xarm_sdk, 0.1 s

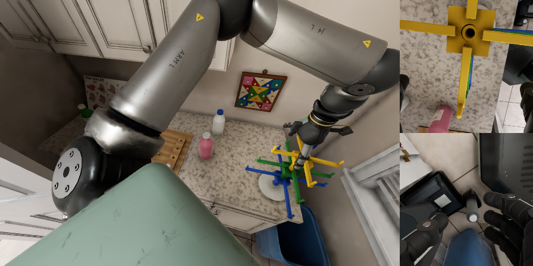R 60 -327 558, -1 0 -100, 0 100 0, 40, tips 0 -30 145, 23 28 146, 0 28 146, -23 28 146. L 555 7 1261, 11 -1 -99, -87 -49 -9, 126, tips 0 73 146, 23 -99 133, 0 -73 147, -23 -100 131. Base. Head 45 48. Camera 110 54 1664, 47 47 -74, 70 -71 0
right.set_servo_cartesian([60.3, -326.9, 557.9, -179.9, -0.7, -179.9])
right.set_gripper_position(268)
right.move_thumb(0.0, -29.9, 144.8)
right.move_index(23.0, 27.6, 146.4)
right.move_middle(0.0, 27.6, 146.4)
right.move_ring(-23.0, 27.6, 146.4)
left.set_servo_cartesian([554.6, 7.5, 1261.4, -174.9, -3.4, -60.8])
left.set_gripper_position(850)
left.move_thumb(0.0, 73.1, 145.9)
left.move_index(23.0, -98.7, 132.7)
left.move_middle(0.0, -73.5, 146.8)
left.move_ring(-23.0, -100.3, 130.9)
base.move(0.0, 0.0, 0.0)
head.move(44.7, 48.0)

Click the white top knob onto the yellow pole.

right.set_servo_cartesian([60.2, -326.9, 557.8, -179.8, -0.7, -179.9])
right.set_gripper_position(270)
right.move_thumb(0.0, -29.8, 144.9)
right.move_index(23.0, 27.9, 146.5)
right.move_middle(0.0, 27.9, 146.5)
right.move_ring(-23.0, 27.9, 146.5)
left.set_servo_cartesian([554.6, 7.5, 1261.3, -174.9, -3.4, -60.8])
left.move_thumb(0.0, 74.1, 144.9)
left.move_index(23.0, -102.1, 129.4)
left.move_middle(0.0, -72.5, 146.8)
left.move_ring(-23.0, -102.6, 128.6)
base.move(0.0, -0.1, 0.0)
head.move(44.6, 48.0)
